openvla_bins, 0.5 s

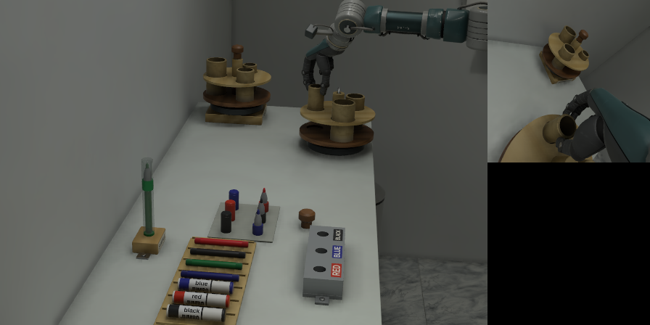R 188 -193 2087, -1 93 36, -50 -31 81, 35, tips 15 21 124, 23 71 125, 6 70 125, -10 43 56, -22 42 51. Base. Camera 723, 2 -93 -36

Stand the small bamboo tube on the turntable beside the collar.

128 137 131 128 128 128 52 128 128 128 128 128 128 128 128 128 128 128 128 128 128 128 128 128 128
